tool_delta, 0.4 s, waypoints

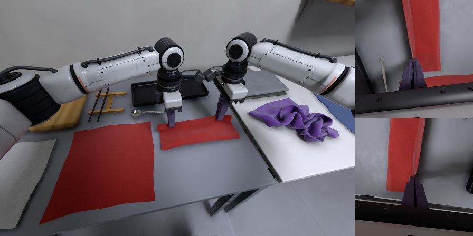R 165 416 386, 0 100 -1, -19 1 98, 2. L -22 417 351, 0 100 0, 19 0 -98, 2. Base. Head 0 48. Camera 467, 0 74 67, 100 0 0

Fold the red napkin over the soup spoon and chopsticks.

R500511526499500500501 L500490526500500500501 B500500500
